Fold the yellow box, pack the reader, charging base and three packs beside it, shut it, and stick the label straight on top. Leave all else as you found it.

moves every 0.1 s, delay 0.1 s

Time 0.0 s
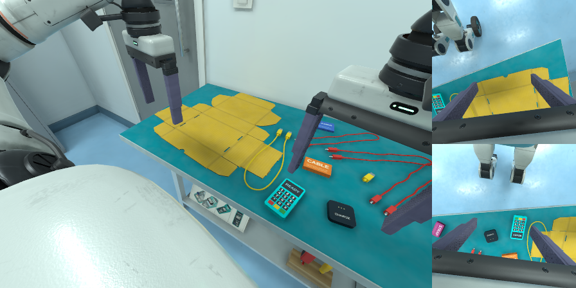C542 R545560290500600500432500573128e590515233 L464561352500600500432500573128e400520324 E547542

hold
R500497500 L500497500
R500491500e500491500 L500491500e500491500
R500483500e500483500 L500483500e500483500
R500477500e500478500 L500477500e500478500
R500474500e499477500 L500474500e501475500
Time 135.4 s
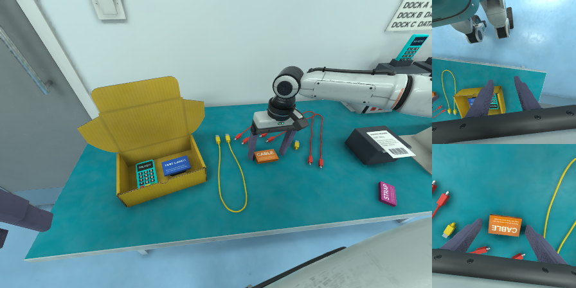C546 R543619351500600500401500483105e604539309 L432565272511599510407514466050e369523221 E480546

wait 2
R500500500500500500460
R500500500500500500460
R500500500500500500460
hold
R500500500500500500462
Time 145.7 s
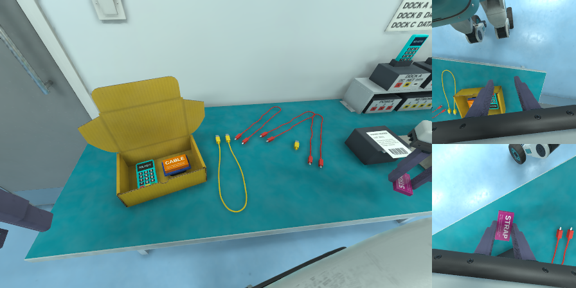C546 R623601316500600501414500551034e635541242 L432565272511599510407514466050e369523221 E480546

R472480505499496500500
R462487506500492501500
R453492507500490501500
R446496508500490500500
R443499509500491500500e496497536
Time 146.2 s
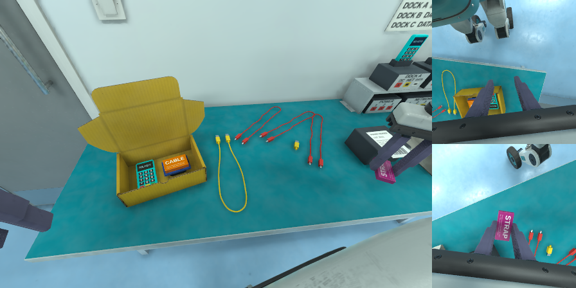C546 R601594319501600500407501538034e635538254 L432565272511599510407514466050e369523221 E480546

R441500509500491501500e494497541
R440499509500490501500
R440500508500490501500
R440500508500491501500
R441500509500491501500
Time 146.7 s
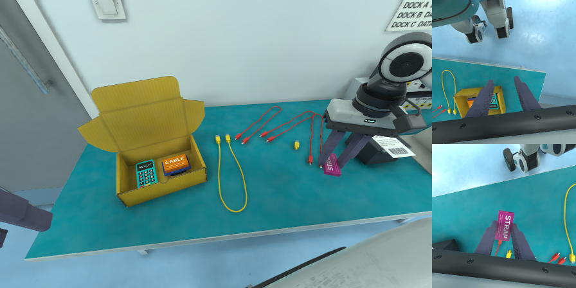C546 R568593324501600500402501521034e627535280 L432565272511599510407514466050e369523221 E480546

R441500509500490501500
R441500509500490501500e465488547
R440500509500490501500e460488545
R441499509501491501500
R441500509501491501500
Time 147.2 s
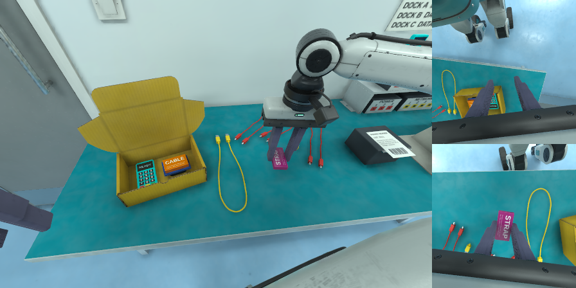C546 R535594329501600500400501502034e606530307 L432565272511599510407514466050e369523221 E480546

R441500509500490501500
R440500509500490501500
R441500510501491501500e446494522
R441500510501491501500
R441499510501490501500
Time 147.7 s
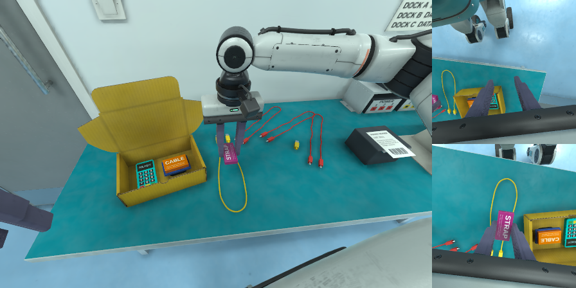C546 R502594334501600499401501484034e575527322 L432565272511599510407514466050e369523221 E480546

R443500509501490501500
R445502509501490501500
R451505509501490501500
R459509508501491501500
R470514507501495501500e472504496
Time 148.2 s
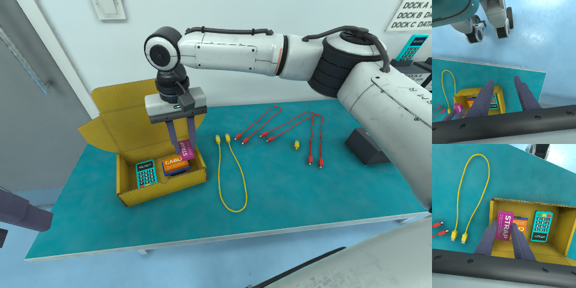C546 R473596338501600499406501465034e546530323 L432565272511599510407514466050e369523221 E480546

R480519506
R489523504
R495526502
R498522502
R500515501500500500514
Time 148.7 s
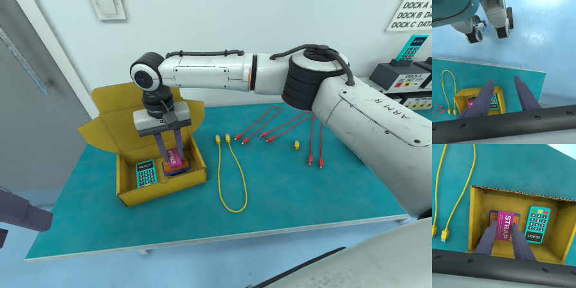C546 R467608339500600500407500464034e539535322 L432565272511599510407514466050e369523221 E480546

R500507500500500500513
hold
hold
hold
R501500501
hold
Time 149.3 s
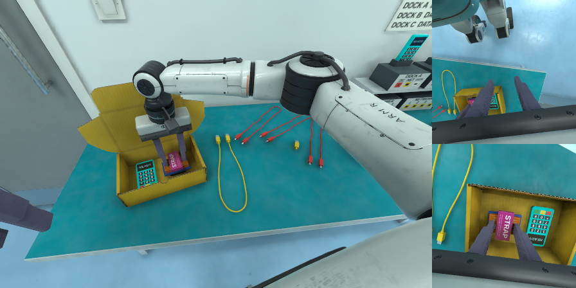C546 R467610339500600500407500464047e539536322 L432565272511599510407514466050e369523221 E480546

R500500500
hold
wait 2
R501484500 L494499521500510502490
R502469501 L488498542499521503500
R504465504 L486498549498525504500
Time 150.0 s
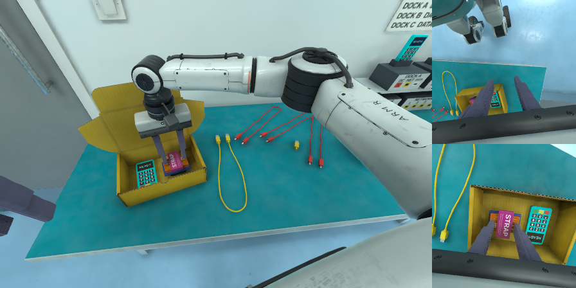C546 R467603339500600500407500464047e540533322 L430565281511599507403512481040e371524228 E480546

R507466505500498500493e506480500 L486497550499525505500
R511467507500489500500 L486497550500524505500e516494534
R515469510500480500500 L486498549500524504500e518487530
R519471512500476500500 L486498549500525504500e520485528
R521471514500475500500 L486497548501525505500e523483528
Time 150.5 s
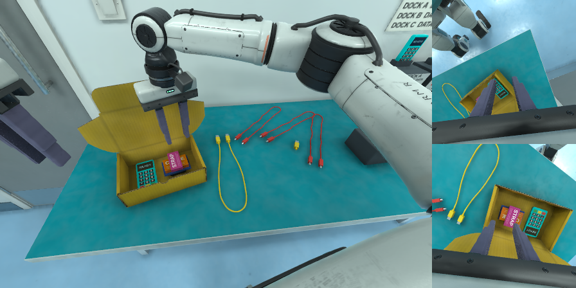C546 R474585344500600500419500442040e546524323 L422563308506600500404505528040e381519247 E480546

R522472514500475500500 L488497545501524505500e524486527
R523472515500476499500 L491498541501524504500e525492527
R523473516500476499500 L495501536501526503500
R521475515500475499500 L498502531501526502500
R517478514500475500500 L501502526501526501500
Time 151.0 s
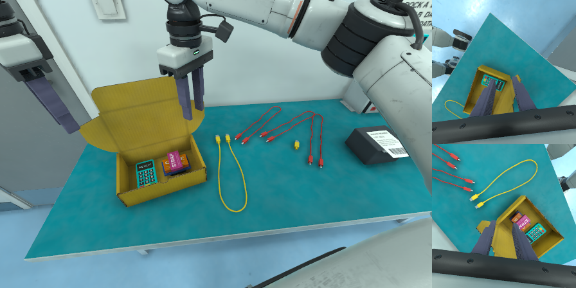C546 R486570352500600500455500411040e553518322 L418563329501600499428501569040e394516262 E480546

R512482513500475500500 L503502522502527501500
R504487513500475500500 L505503520502527500500
R497492512500474499500 L505504518501524500500
R491498511501474499500 L503503511500515500500
R487501510501474500500e482497497
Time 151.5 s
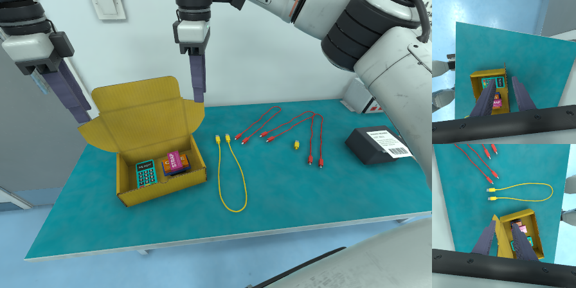C546 R488563359500600500503500400040e549517321 L420565339501600499464501593040e403517269 E480546

R485503509500474500500
R485503509501475500500
R490503506501485500500
hold
hold
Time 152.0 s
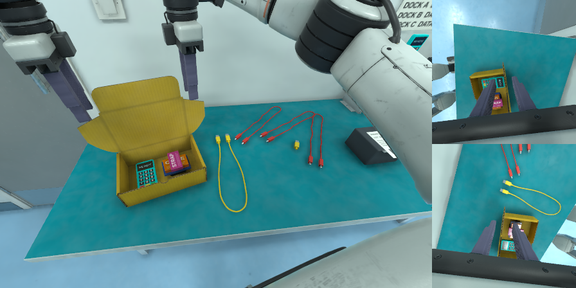C546 R482565363500600500535500406040e540516320 L420565339500600500464500593040e403517269 E480546

R500500500500500500500
hold
R500500500
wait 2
L501500500
L501499500
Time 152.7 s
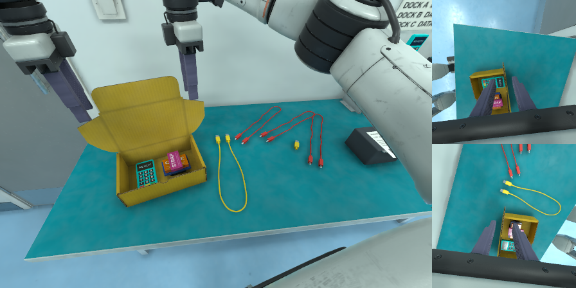C546 R482565363500600500535500407040e540516320 L420565339500600500464500593040e403517269 E480546

hold
hold
hold
R500512500 L500512499
R500524500 L500525499e491509496
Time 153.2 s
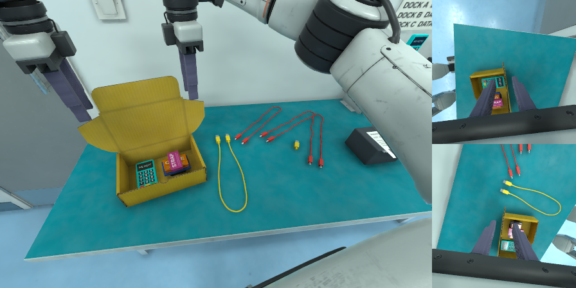C546 R482567363500600500535500406040e541518320 L421566339500600500464500593040e402518269 E480546

R500529500 L499530500
R500526500 L499526500
R500516500 L500515500
L500505500
hold
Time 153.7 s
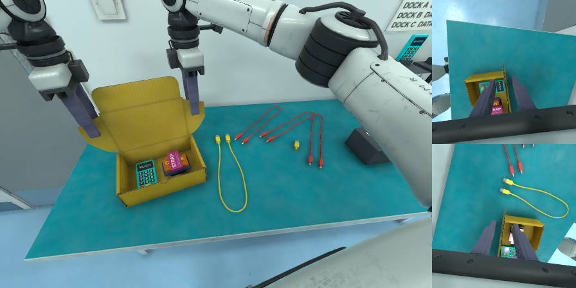C546 R482577363500600500535500406040e543523322 L420577339500600500464500593040e400522268 E480546

R500500500500499500460 L500500500501500500460
R500500500
L500500500500500500500
hold
hold
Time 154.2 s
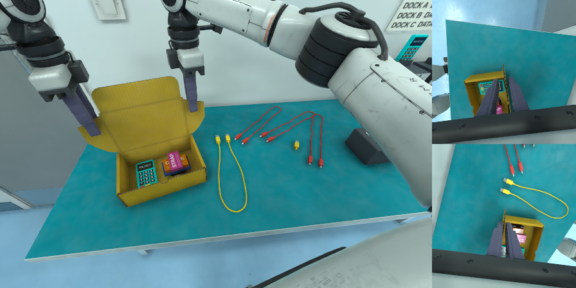C546 R482577363500600500536500407002e543523322 L420577339500600500464500593003e399523268 E480546

hold
hold
hold
R501500498500510500500 L501500498500490500500
R501500496500520500500 L502500496500480500500
R501500495500526500500e506497500 L503500495500475500500
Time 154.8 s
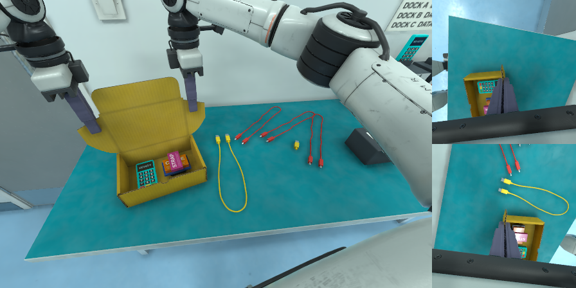C546 R482577362500600500522500402002e544523322 L421577338500600501451500587002e398523267 E480546

R501500494500529500500 L504500495500472500500
R500500494500530500500 L505500495500470500500
R499500494499531500500 L506500496499469500500
R498500494499532500500 L506500497499468500500e501496499
R497500494500532500500 L507500497500468500500e500496499
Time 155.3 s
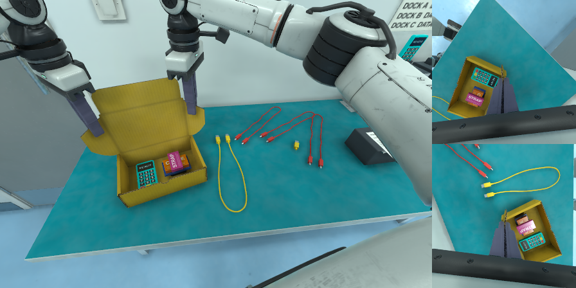C546 R482577358500600500465500406002e546523322 L423577336500600500411500546002e397522266 E480546

R497500494500532500500 L507500498500468500500e501497500
R496500495500532500500e499496499 L507500499499468500500
R495500495500532500500e497495499 L507499499499468500500
R495500496500532500500 L507500500500469500500
R495500496500529500500 L507500501500472500500
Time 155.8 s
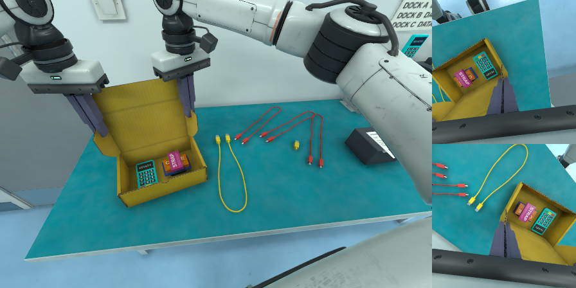C546 R479577355500600500417500444002e546522322 L427577335500600500401500487002e398521266 E480546

R496500497501525500500 L506500501500475500500
R498501495504517502500 L505501497503483501500
R501502492508510503500 L505502493507490503500
R504504488513504505500 L506504488513495505500
R506507485518501507500 L506507484517499507500
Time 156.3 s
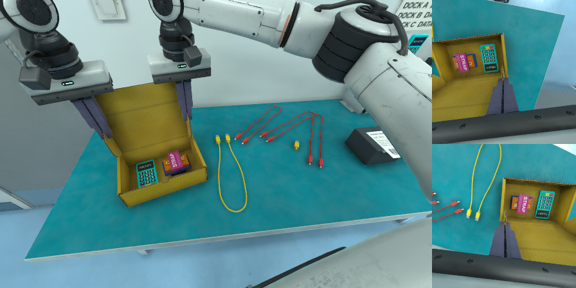C546 R479578352495599513405499469002e554522323 L430578332495599513409500459002e392521261 E480546

R507509482521500507500e536498499 L507509482520500508500e476499475
R507511482522500508500e530498498 L507511481521500508500e480498476
R508514482521500508500 L507514481521500508500e487503484
R508517483521501507500 L506517482520500508500
R506518485522501507500 L505519484521500508500
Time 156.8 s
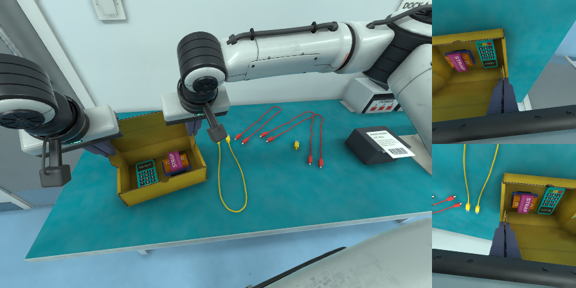C546 R483585342479582553405497468002e570523322 L434585323479582553408502460002e382522251 E480546

R506519487522501508500 L504519486521499508500
R505520491522501508500 L504520489522499509500
R504520493522501508500 L503520491521499509500
R503518494519501507500 L502518493519500507500
R501515496517501506500e477525501 L502515495516500506500e514528515
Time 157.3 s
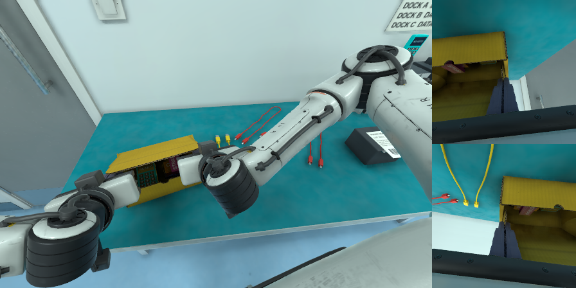C546 R485595336468549581406496466002e563538324 L436595317469549581408504462002e386538257 E480546

R501509498510501504500 L501509497510500503500e511514510
R500503500503501501514 L501503499503500500514e504504503
R500500501500501500513 L500500500500500500513
L500500500499500500500
hold
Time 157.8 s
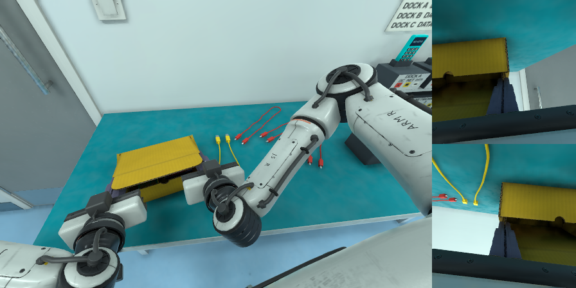C546 R485598336467540586406495466015e559542324 L436598316467540585408504462014e389542260 E480546

hold
hold
hold
hold
R504498487493498495500 L505498488492501500500
R509497476487497490500 L509497476484503499500
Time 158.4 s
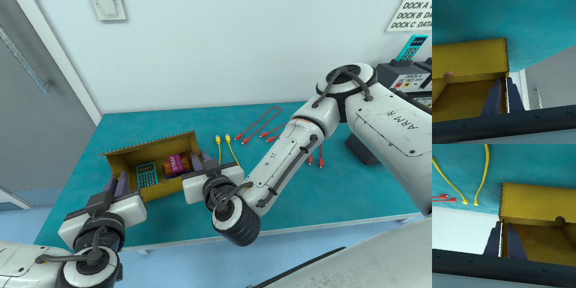C546 R486598333468545583406497466015e560541324 L437598314468545583407503462015e389541259 E480546

R511497475484498490500e509483500 L509497475481502496500e492483493
R509499481482500491500e511484500 L506500480481500494500e491483492
R509500490485502492500e507493500 L500500487484498495500e493486492
R511500499489503493500e510489499 L492499492487497498500e496493497
R522499509489504491500e520484497 L479499492486496500500e488487482
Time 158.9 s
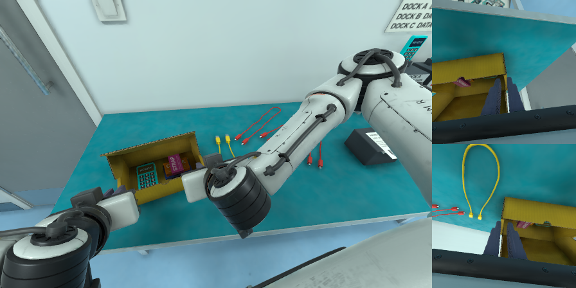C546 R492597325478571567406503466015e566534324 L438597304471571565408497462015e384534255 E480546

R529497516487505490500e533484494 L467497491484495499540
R520494522485501495500 L470492496487501491540
R507491526483496502500 L478488503492507483540
R500488528483494506500 L482486507494509479540
R498488529483494506500 L484485507495510479540
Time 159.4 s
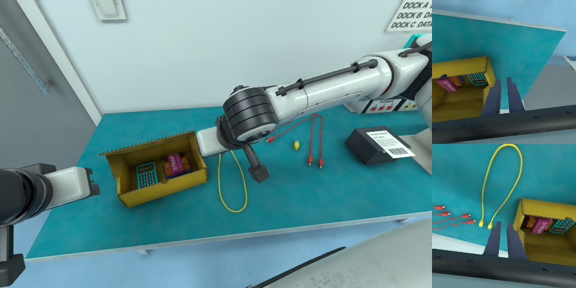C546 R500593338481588543407497464015e587528318 L424592304491587548406509467015e370529227 E480546

R494490529483494506500 L487486507495510479540
R489492527483494507485 L490487505495509478540
R483494527482495509500 L494489503494504476540
R477496526482496511500 L499490502492500475539
R471498525482497512500 L503491502491498475500
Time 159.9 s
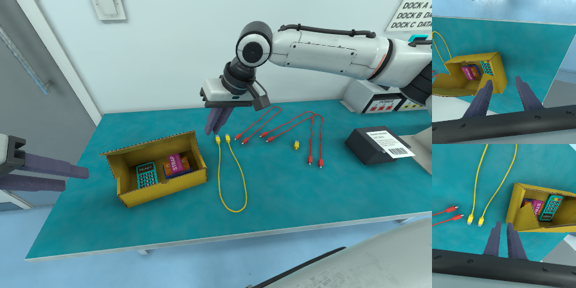C546 R492588353464593509413470461015e586531319 L419584307535586538416547474055e367532212 E480546

R466500523482497512500 L506493501491497475500
R464501518482498512500 L508493500491497474500
R463502512484498511500e457512508 L508492500490497474500
R462504504491499506500 L508491500490497474500
R462507498 L507491500491497474500
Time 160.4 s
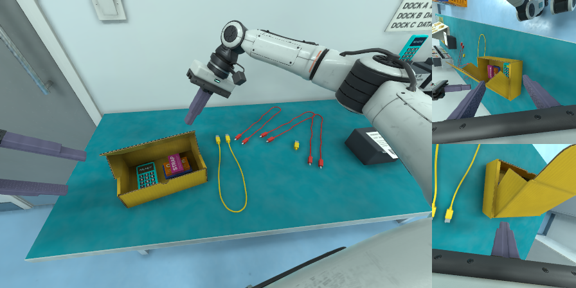C546 R472589361447582479424443470000e563538324 L423580307572565527448575458090e367537214 E480546

R461509490500501500500 L506491500491497474500
R461509485 L506490501491497475500
R460510482 L506489502491497475500
R462509482e476501499 L505489502491497474500e504526506
R477506489501500500500 L505489502491497474500e505532504
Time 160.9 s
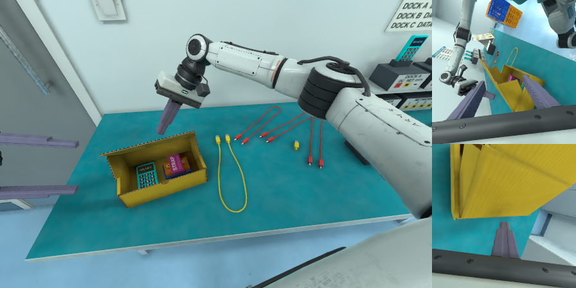C546 R450594353447582479423443471000e548540324 L426574308593527524491581442090e368546217 E480546

R493501497 L505490502491497474500e507536502
L506489504491498474500e512544501
L506491504491498476500e516548499
L507495504495498485500e513533498
L508498504e506514500
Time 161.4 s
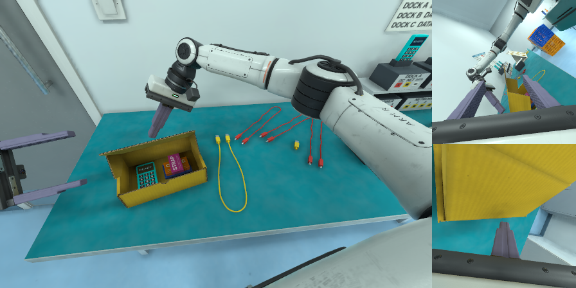C546 R449595352447582480423443470000e547540323 L429569310596490527526567431090e374567218 E480546

L507498502500500500500e502505501
hold
L500500500
hold
hold
hold
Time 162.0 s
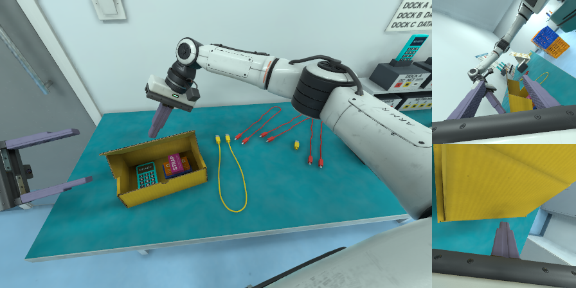C546 R449594352447582480423443471000e547540323 L431569310596490527526567431090e375568218 E480546

R500508500 L522503504502500501500e507513502
R501516499 L540505508504500501460e514524505
R501519499 L529503506503500501460e511518503
R501516499 L509501502501499501460
R500510499 L500500500500499500460
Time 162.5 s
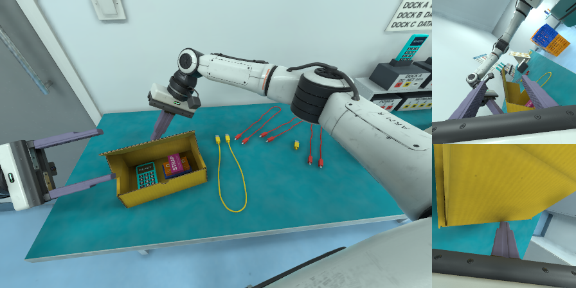C546 R449600352446582480424442471000e547543323 L442570312596490527525570434064e378575219 E480546

L499501500500500500460
L499500500500500500460
L500500500500500500465
hold
hold
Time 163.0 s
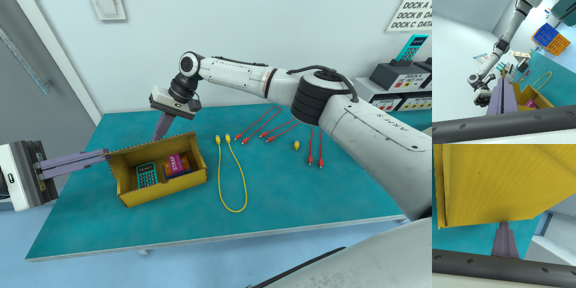C546 R449602352446582480424443471000e547544323 L442570312596490527525570434002e378575219 E480546

R500503497
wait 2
L500501500505500502500
L501502499511500504500e507511502
L501504498517500506500e512518502
L501506497523500508500e511516502
L501507497527500510500
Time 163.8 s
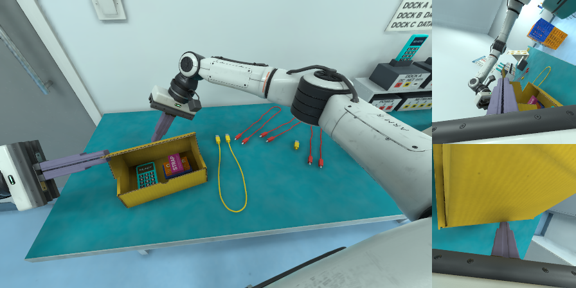C546 R449602352446582480424443471000e547544323 L442571311597493525519583449002e382580220 E480546

L501508498528500511500
L501508499529500511500
L500508500529500511500
L500508501529500511500
L500509502529500511500
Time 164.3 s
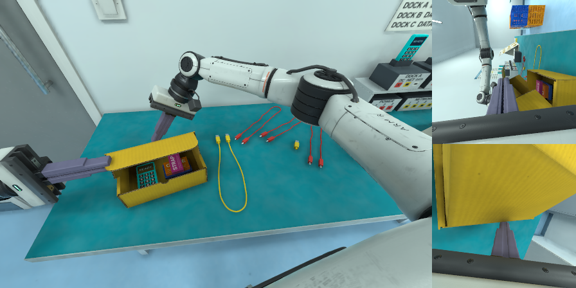C546 R449602352446582480424443471000e547544323 L443576310597500523500600497002e385584220 E480546

L499508502529500511500
L499508503529500511500
L499507504528500511500e504503502
L499507504527500510500e503502502
L499506504525501509500
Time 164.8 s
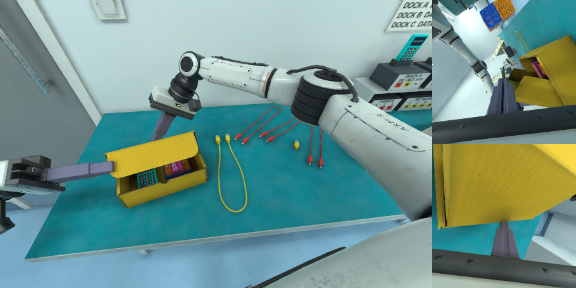C546 R449602352446582480424443471000e547544323 L442581311596508525481586548002e387586221 E480546

R500501497 L499504504521500508500
R500487497 L499502502514500506500
R501472497501498500540 L500501501509501503500
R505468493507489505540 L500500501505500501500
R511476488514480508540 L500500500
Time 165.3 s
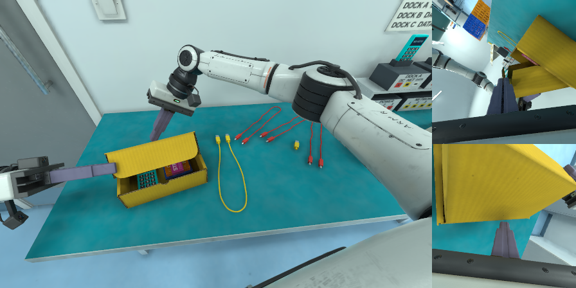C546 R449594351446582480425443467000e550541324 L442583313596511527473566570002e389588221 E480546

R514479486517477510540
R513479485517476511540e530498500
R513479485517476511526e528496499
R513479485517476510500e524499498
R513479485517477510500e523502497
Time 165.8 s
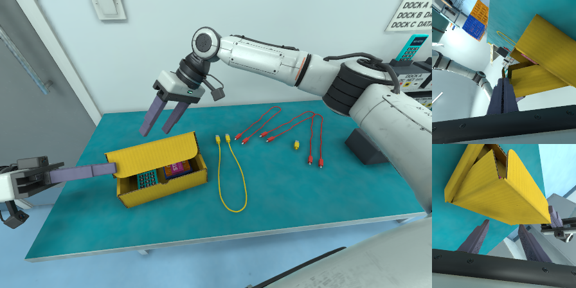C546 R457582343439577481462450422070e566539324 L442582313596511527473566570002e389588221 E480546

R513480485517477510500e520503497
R512481484517476510500e517502497
R511483484516476510500
R508488485516476510500
R504495486516477510500
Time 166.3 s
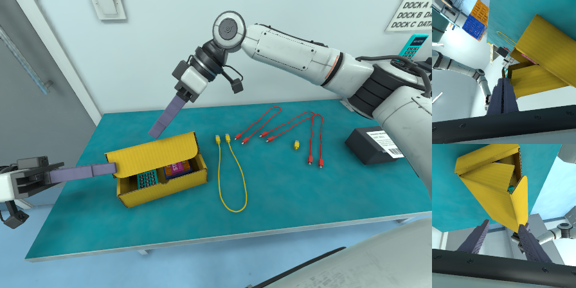C546 R463571335434571477510478403070e576541322 L442582313596511527473566570002e388588221 E480546

R498504487512485507500
R492512488506492503500
R486520489504495501500
R484526490503496501500
R490523493502498501500
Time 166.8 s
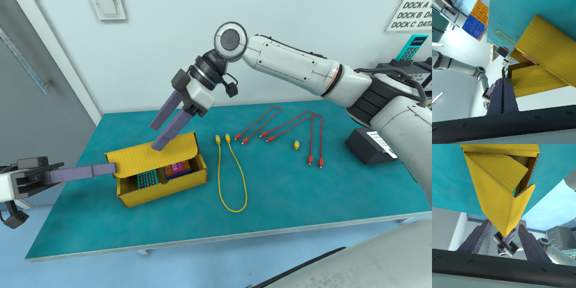C546 R460577328433570474533496406070e574547322 L442582313596511527473566570002e389588221 E480546

R497517497e501505499
R501509500
hold
R501504501
hold
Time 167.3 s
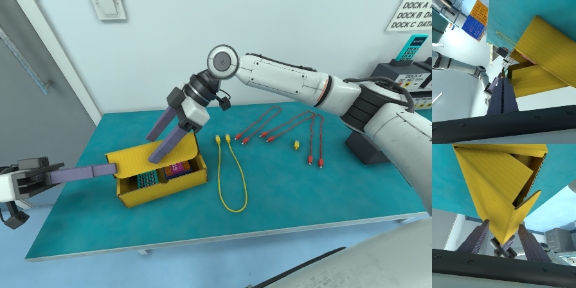C546 R458583326433569473534497406070e574548321 L442583313596511527472566570002e389588221 E480546

hold
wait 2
L500497501
L499496501
hold
hold
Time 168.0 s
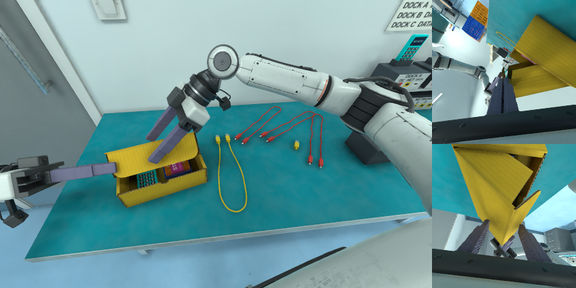C546 R458583326433569473534497406070e574548321 L442582313596512527472566570002e388587222 E480546

hold
L500498500501500499514
hold
hold
hold
R501504500501500499497
